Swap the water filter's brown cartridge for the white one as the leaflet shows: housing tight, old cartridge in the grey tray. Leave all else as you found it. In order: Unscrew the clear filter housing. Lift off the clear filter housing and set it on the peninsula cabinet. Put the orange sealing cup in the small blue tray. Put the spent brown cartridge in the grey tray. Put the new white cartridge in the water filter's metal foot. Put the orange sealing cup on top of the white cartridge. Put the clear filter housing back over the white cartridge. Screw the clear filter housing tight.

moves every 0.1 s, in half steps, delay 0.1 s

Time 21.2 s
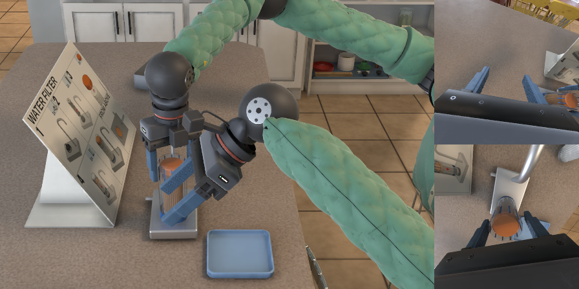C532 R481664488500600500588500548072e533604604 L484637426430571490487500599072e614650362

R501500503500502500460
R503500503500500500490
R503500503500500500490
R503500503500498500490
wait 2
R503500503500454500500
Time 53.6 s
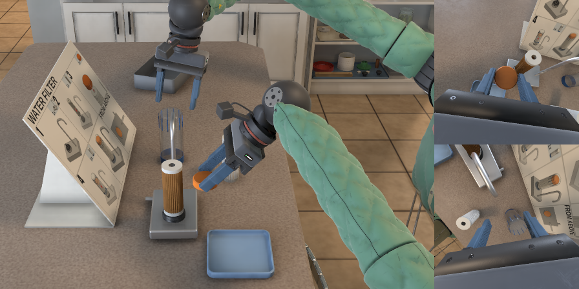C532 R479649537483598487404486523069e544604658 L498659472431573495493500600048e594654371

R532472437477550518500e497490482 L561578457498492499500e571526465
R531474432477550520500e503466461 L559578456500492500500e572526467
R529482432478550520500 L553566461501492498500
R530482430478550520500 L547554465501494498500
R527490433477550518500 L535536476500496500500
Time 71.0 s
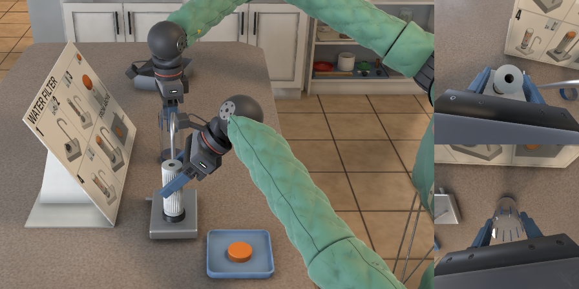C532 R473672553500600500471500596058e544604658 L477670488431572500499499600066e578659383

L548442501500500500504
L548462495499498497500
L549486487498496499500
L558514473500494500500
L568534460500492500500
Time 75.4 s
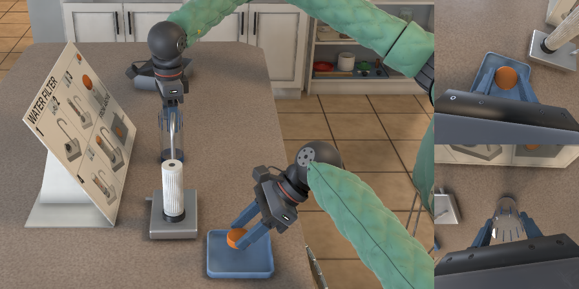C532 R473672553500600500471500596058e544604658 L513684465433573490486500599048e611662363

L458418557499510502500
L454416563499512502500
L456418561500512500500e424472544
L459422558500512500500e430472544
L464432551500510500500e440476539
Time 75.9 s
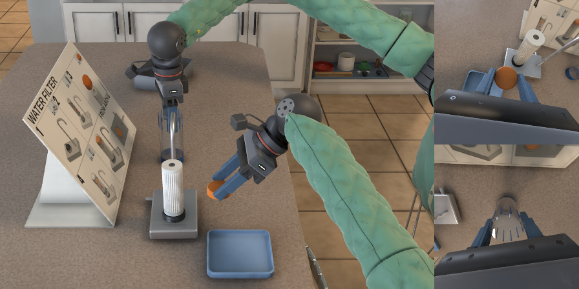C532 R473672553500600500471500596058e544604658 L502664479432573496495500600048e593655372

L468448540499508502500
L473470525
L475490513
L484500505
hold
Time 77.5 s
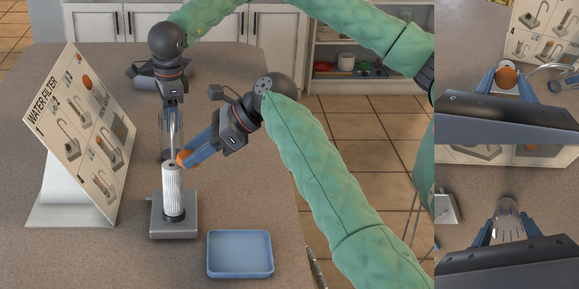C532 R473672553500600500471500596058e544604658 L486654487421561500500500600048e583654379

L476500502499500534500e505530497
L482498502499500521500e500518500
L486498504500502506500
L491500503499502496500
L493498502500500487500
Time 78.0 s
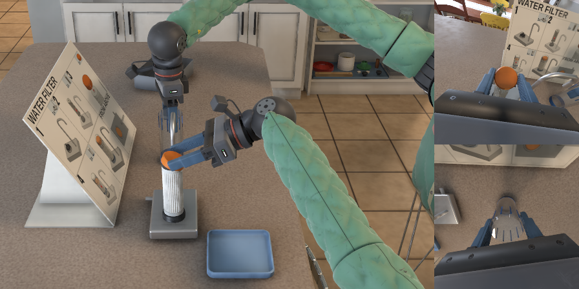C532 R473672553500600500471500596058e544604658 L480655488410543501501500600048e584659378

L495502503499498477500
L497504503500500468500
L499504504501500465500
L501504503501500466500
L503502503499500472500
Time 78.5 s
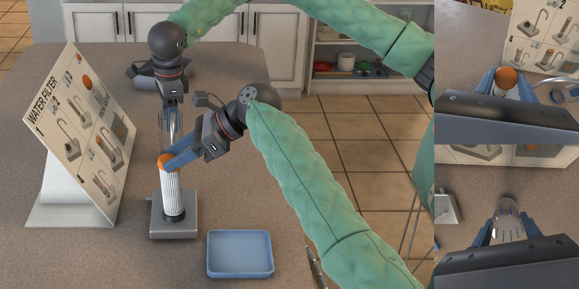C532 R473672553500600500471500596058e544604658 L478656488421561501501500600048e580656381

L504504501499500478500e482486515
L506506502500500487500
L508506503
L508504503
hold
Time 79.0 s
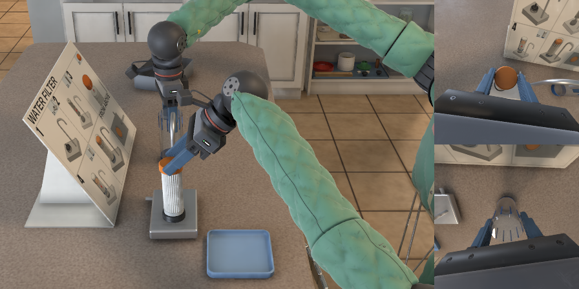C532 R473672553500600500471500596058e544604658 L478658488432573501501500600048e578653383

hold
hold
L501498503500500500525
hold
hold
hold
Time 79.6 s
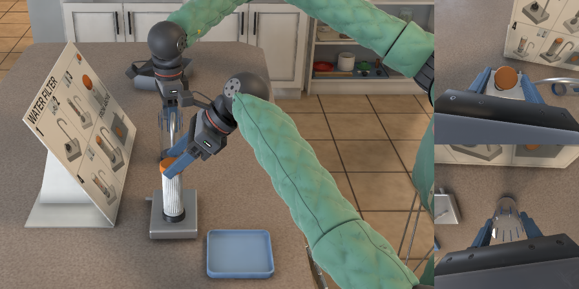C532 R473672553500600500471500596058e544604658 L479659488432573501501500600073e578653383

R504484501 L509484503
R504460501500498500500 L522466503
R499434491500482500500 L535446501
R491420472500454500500 L542438495
R482422452499426502500e476500439 L534444482500498500500
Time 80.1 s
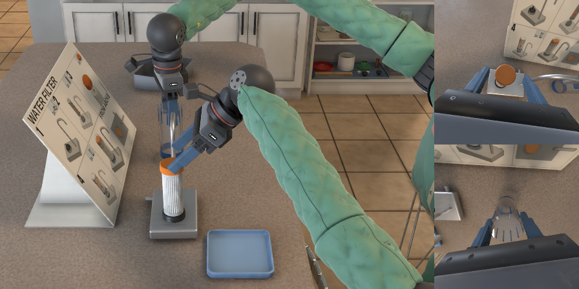C532 R473665552500600500467500594058e544602657 L482653488432573501501500600073e579650383

R477430437499406502500e469506424 L520462460
R476440433500400500500e467514417 L505478436500496500500
R477444429500398500500e466520413 L500482413499494502500
R480446428500396500500e469520409 L497482402499492502500
R484444427499394502500e472516406 L497480396499492502500
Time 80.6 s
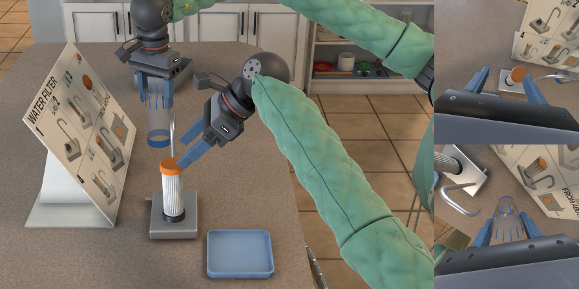C532 R467649536500600500409500541058e539602641 L486644474431573499498500600073e587648376

R491448427499396502500e477514406 L498482400499494502500
R494452429498398499500e481516405 L498482400499494502500
R501456427500396500500e482516401 L496482398499494502500
R508460425499396502500e487514405 L496482398499492502500
R517462423499394502500e491512408 L497482408499494502500
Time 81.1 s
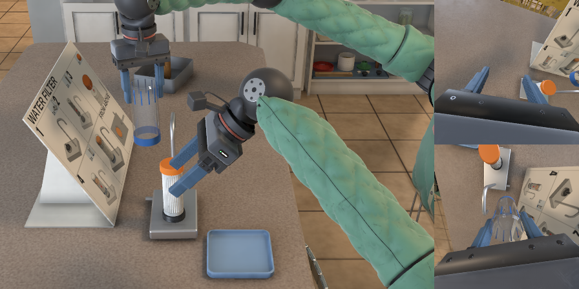C532 R464636516500600500413500450058e534603620 L485641447431572494492500600073e603649366

R526466429500394500500e493512413 L497484421499494502500
R536472432500396500500e495512420 L498486438
R547478436500400500500 L501490460499496502500
R553482444500404500500 L501494477
R553488455500416500500
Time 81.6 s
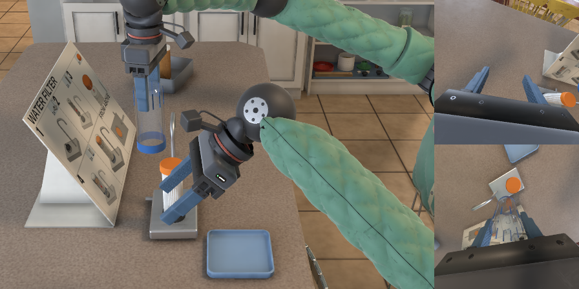C532 R471628497500600500490500400058e534603604 L483638427430571491487500599073e613650362

R542492468500436500500
R533494477500456500500
R521494488498474499500
hold
R503496503500498500500
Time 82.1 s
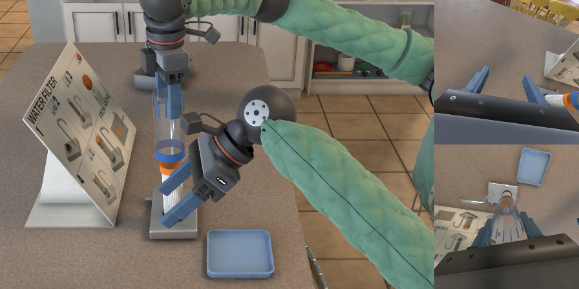C532 R480627487500600500542500409058e533605599 L483638426430571491487500599073e613650362

R503496503
hold
hold
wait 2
R503510503
R503522503
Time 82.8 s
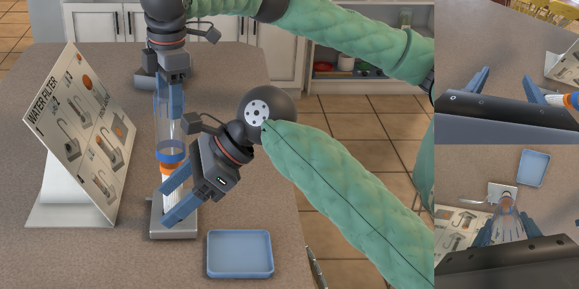C532 R480627487500600500543500410058e533605599 L483638426430571491487500599073e613650362

R501530503
R501532503
R503548503
R503562503e487536496
R503574503e486542497
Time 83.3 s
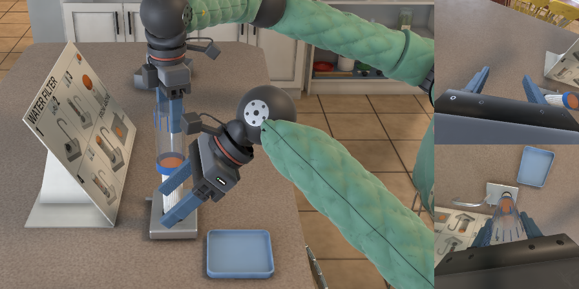C532 R480636488500600500543500410058e531609601 L483638426430571491487500599073e613650362

R501576503e484546497
R503572503
R503566503
R504550501 L503496503
R504536501
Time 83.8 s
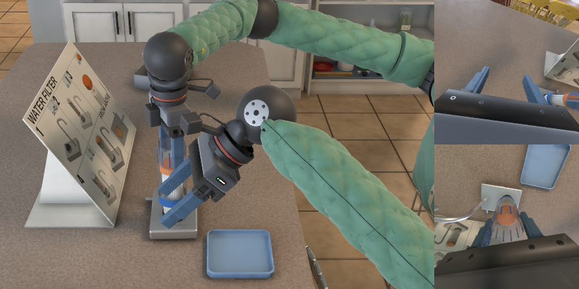C532 R480656488500600500543500410058e528618605 L483638426430571491487500599073e614650362

R504524501
R501516503
R501508503
hold
hold
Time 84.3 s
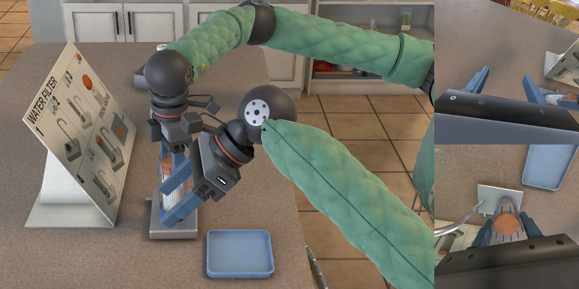C532 R481663488500600500543500410058e527622606 L483638426430571491487500599073e614650362

R501500503500546500500
R501500503500592500500
R501500503500614500500e504488482
R501500503500616500500
R503500505500614500500
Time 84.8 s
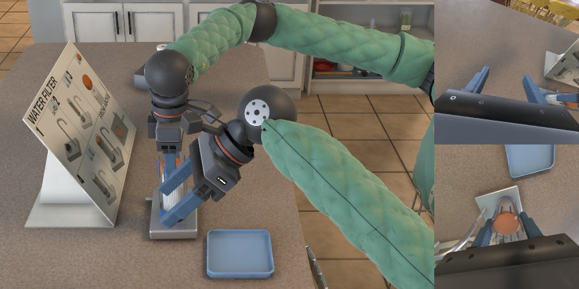C532 R481663487500600500491500400058e528619605 L483638426430571491487500599073e613650362

R503500505500614500500e505486485
R503500505501616498500
R503500505500616500500
R504500506500618500500e506484483
R504500506500616500500
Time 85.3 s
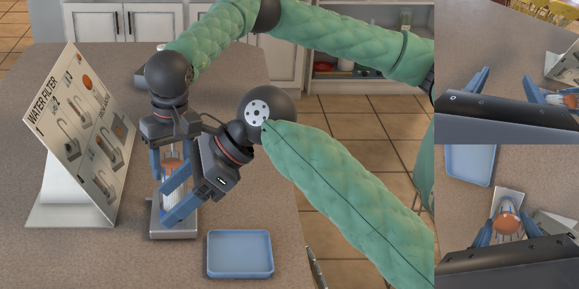C532 R480663487500600500410500457058e530613605 L483638426430571491487500599073e613650362

R504500506500616500500
R504498506500618500500e509482480
R507498504500616500500
R507498504500616500500
R507496504500618500500e511476474
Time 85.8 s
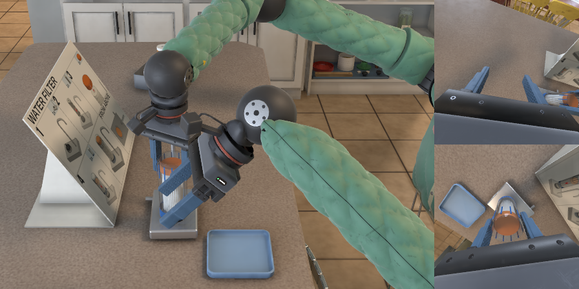C532 R480663487499600500417500556058e533605604 L483638426430571491487500599073e613650362

R507496504499618497500e513474475
R507496504498618499500
R505496504500614500500
R505496504500616500500
R506496502500614500500
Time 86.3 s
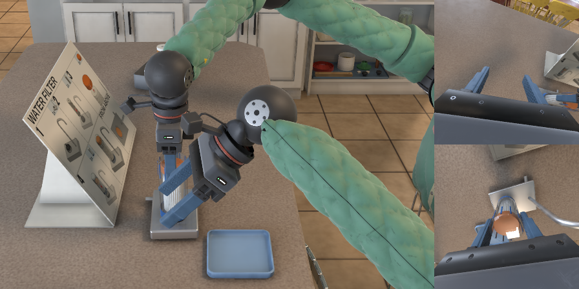C532 R480664487500600500508500600058e537596602 L483638426430571491487500599073e613650362

R504496501500616500500e517474463
R504496501500612500500
R504496501500588500500
R504496501500554500514
R504496501500526500500 L501496503
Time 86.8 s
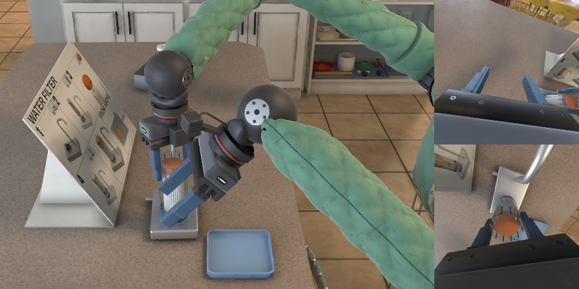C532 R481664488500600500586500550058e542587598 L483638426430571491487500599073e613650362

hold
hold
hold
hold
R501496503500454500500
R501496504500406500500
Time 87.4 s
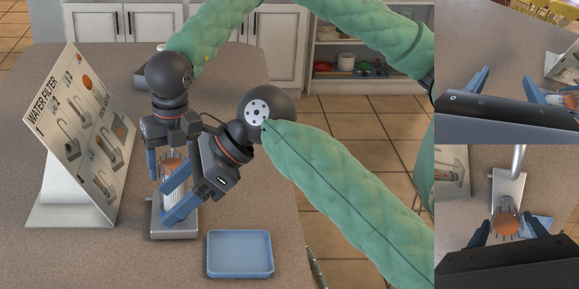C532 R481664487500600500592500540072e543586597 L483638426430571491487500599073e613650362

R501498504500386500500
R501498504499386502500e473550499
R503498503499386502500
R504496501500386500500
R504498501500386500500
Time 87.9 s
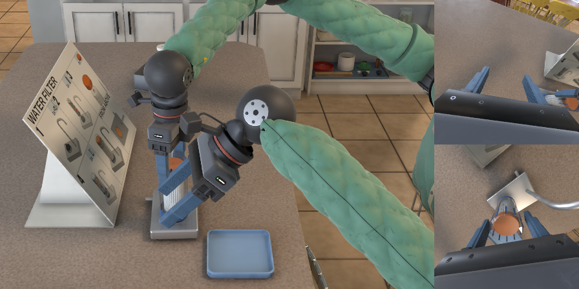C532 R480663488500600500520500598072e538595602 L483638426430571491487500599073e613650362

R501496503500386500500
R501496503500386500500e482544492
R501498503500384500500
R503496503500386500500
R503496503498386499500
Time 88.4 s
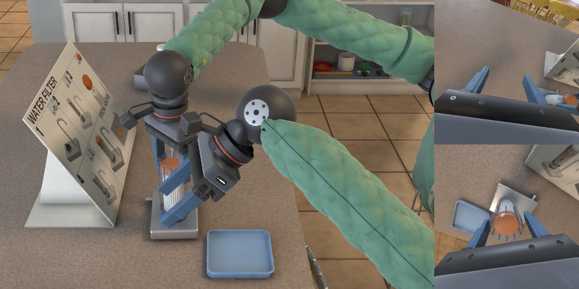C532 R480663488500600500425500566072e533604604 L483638426430571491487500599073e613650362

R503496503500386500500e485540487
R501498503500386500500
R504496501500386500500
R502498501500386500500
R504498501500386500500e491534484
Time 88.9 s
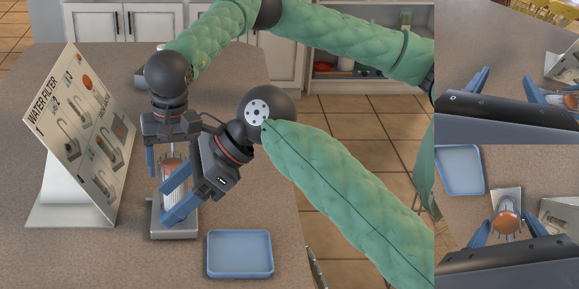C532 R481663488500600500405500469072e530613605 L483638426430571491487500599073e613650362

R503496503500384500500
R503496503500386500500
R501496503500386500500
R501496503500384500500e491530482
R501498503500390500500
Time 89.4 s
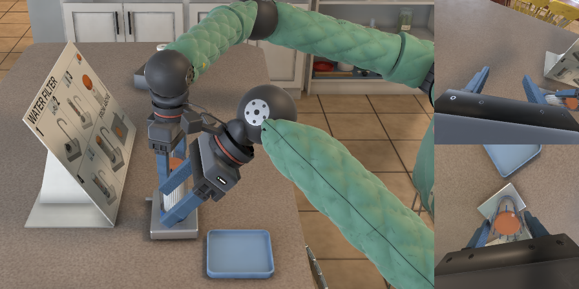C532 R481663488500600500479500402072e528619605 L483638426430571491487500599073e613650362

R504498501500416500500
R504496501500448500460
R501498503500474500460
R501502503500492500460
R501502503500500500490
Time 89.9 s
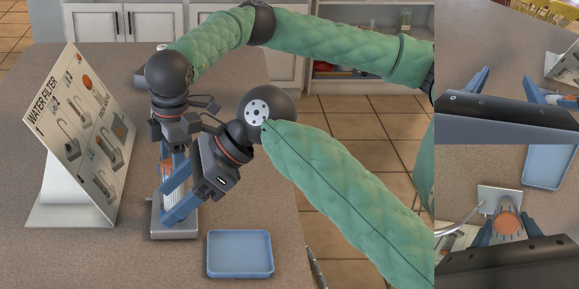C532 R481663487500600500543500410058e527622605 L483638426430571491487500599073e613650362

R501502503500500500490
R501502503500500500490
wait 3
R501502503500548500500
R501502503500594500500e503490484
R501502503500614500500
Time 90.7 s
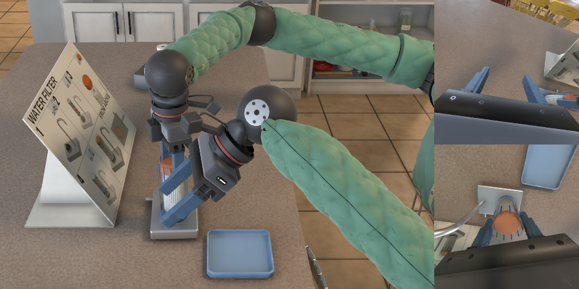C532 R481663487500600500532500405058e527622605 L483638426430571491487500599073e613650362

R501502503500616500500
R501502503500616500500
R501502503500618500500
R501502503500618500500e507484485
R501502503500616500500
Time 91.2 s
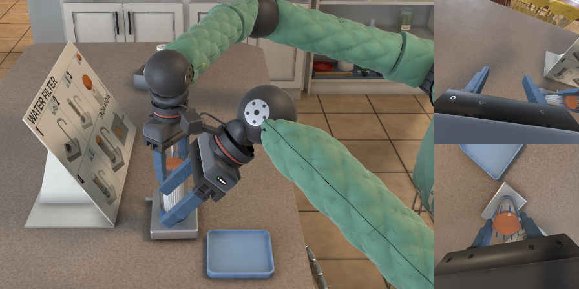C532 R481663487500600500435500424058e529617605 L483638426430571491487500599073e613650362

R501502503500618500500
R501502503500618500500
R503502503500616500500e508482484
R503502503500618500500
R503502503500616500500
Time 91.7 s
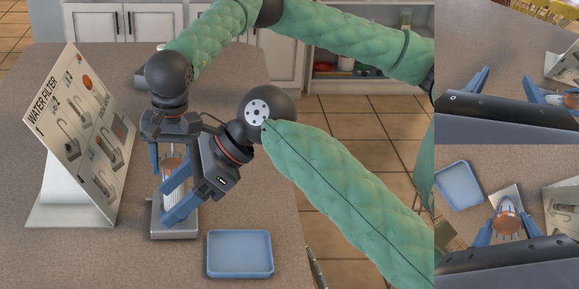C532 R481663487500600500402500518058e531609605 L483638426430571491487500599073e613650362

R503502503500616500500
R503502503500616500500e510478476
R503502503501618498500
R503502503501620498500
R503502503501618498500
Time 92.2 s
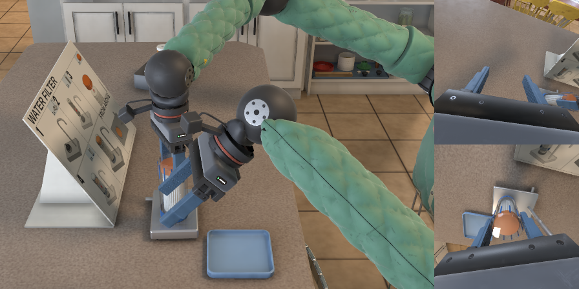C532 R481663487500600500466500594058e535601603 L483638426430571491487500599073e613650362

R503502503500616500500e514476471
R503502503500618500500
R503502503500618500500
R503502503500612500500
R503502503500588500500
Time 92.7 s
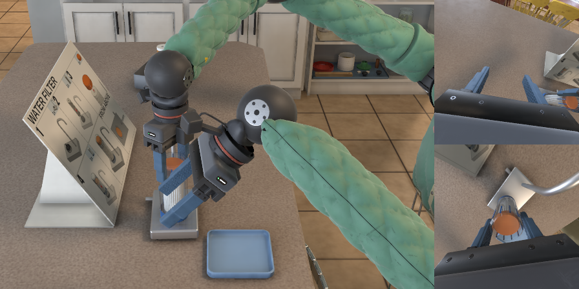C532 R481663487500600500564500577058e540592600 L483638426430571491487500599073e613650362

R503502503500556500514
R503502503500528500500e502502475
hold
hold
hold
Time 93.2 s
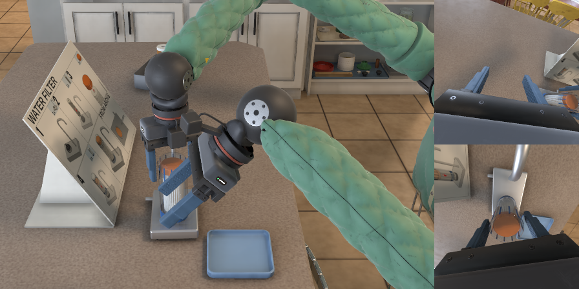C532 R481664487500600500591500541072e543587598 L483638426430571491487500599073e613650362

hold
R501496503
hold
hold
R503498503500454500500
R503496503500408500500
